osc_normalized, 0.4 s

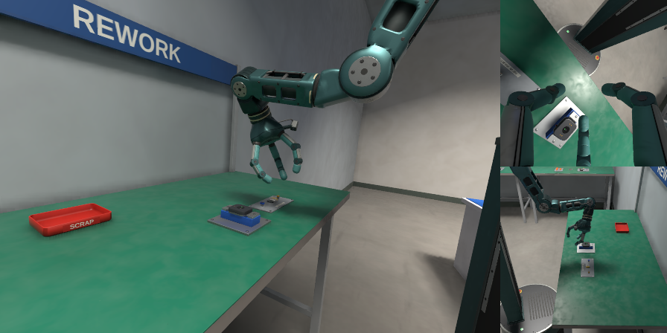R 367 -109 930, -46 20 -87, -4 97 25, 65, tips 0 -41 153, 35 20 152, -35 20 152. Base. Camera 292 499 1036, 25 -96 -15, -96 -27 7

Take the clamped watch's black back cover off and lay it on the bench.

[0.000, 0.000, 0.000, 0.000, 0.000, 0.000, 0.11, 0.000, 0.000, 0.000, 0.000, 0.000, 0.000, 0.000, 0.000, 0.000, 0.452, 0.024, 0.175]
